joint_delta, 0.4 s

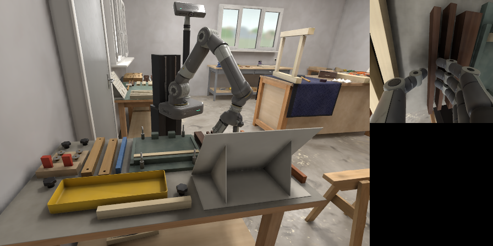R joints -14 27 -19 108 -22 61 103, 539 -74 885, -12 -22 -97, -47 -84 25, 18, tips 0 -22 176, 30 19 178, 0 20 178, -30 20 178. Torso joints 684. Base. Camera 1101 -826 1353, -71 60 -37, 64 77 3

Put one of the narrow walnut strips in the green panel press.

R504505503500508495497499t500499500i500500500m500500500r500500500 B500500500
